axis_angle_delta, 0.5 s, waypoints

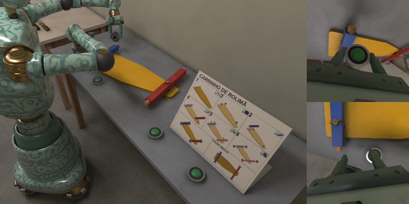R 381 45 908, 22 20 -96, 69 -72 1, 63. L 601 248 926, -18 -54 -83, 65 -69 31, 68. Base. Camera 238 -1156 1648, 30 68 -67, 91 -41 1

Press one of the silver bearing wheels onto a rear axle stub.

right position: 0.0 0.0 0.0
left position: 0.0 0.0 0.0; rotation: -0.88 0.44 0.18 0.1; gripper: 5.7
base: -0.6 10.4 -7.9
